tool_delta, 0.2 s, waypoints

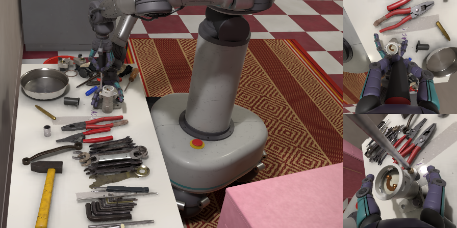R -103 791 1150, 0 50 -87, -87 44 25, 83, tips 0 -49 96, 8 48 97, -8 48 97. L -127 680 1159, 0 100 -2, -100 0 4, 7, tips 0 10 95, 8 -5 95, -8 -12 96. Camera 838, 7 58 81, 99 -11 0

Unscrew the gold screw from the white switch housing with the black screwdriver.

R500500500t500500500i500500500m500500500 L499499502501500469493t500482490i500508496m500520489
